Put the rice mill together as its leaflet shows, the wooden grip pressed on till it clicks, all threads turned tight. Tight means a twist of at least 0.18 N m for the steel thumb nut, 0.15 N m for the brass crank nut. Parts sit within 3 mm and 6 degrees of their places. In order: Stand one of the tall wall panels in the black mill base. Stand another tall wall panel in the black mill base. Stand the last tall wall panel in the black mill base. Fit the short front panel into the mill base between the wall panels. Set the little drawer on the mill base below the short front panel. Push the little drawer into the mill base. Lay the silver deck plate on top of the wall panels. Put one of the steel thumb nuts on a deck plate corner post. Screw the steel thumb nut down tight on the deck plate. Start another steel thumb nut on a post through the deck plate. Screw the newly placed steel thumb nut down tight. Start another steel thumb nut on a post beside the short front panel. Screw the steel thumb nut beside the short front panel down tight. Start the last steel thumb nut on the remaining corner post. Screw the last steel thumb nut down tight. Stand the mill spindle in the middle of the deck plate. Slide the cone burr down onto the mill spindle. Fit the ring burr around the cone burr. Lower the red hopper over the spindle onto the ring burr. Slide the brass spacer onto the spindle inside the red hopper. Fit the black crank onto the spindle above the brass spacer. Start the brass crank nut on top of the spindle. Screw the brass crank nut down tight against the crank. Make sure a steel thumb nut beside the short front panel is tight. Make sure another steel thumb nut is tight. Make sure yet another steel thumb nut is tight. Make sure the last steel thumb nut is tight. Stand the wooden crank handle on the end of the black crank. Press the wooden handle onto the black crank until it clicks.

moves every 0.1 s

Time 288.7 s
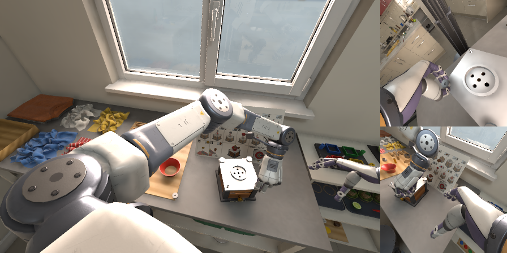C544 R619632317457590493483500599096t515488623i521606624m504606625r487607622l472604602e612598224 L571656327501600500545500589017t516469624i524437624m506437625r490457556l478459551e517570333

L500499499501552501500
L500499499501532501500
Lt499482494
L500500500500502500500
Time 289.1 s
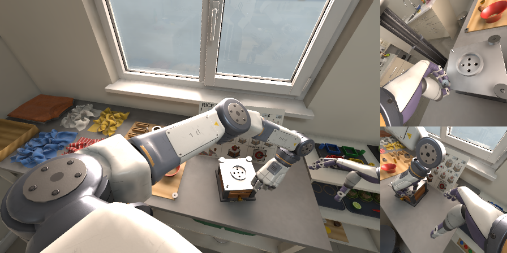C544 R618632317457590493483500599096t515488623i521606624m504606625r487607622l472604602e611598224 L571656327500600500581500559017t516469624i524437624m506437625r490457556l478459551e524570326

hold
hold
hold
hold
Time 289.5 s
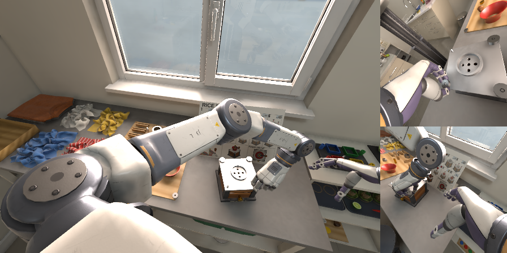C544 R619632317457590493483500599096t515488623i521606624m504606625r487607622l472604602e612598224 L571656327500600500581500559017t515469624i524437624m506437625r490457556l478459551e525571326

Le501496499
Le504492497
Lt500490497i499504499m500504498
L500499499500499500500t500499500i500501500m500501500
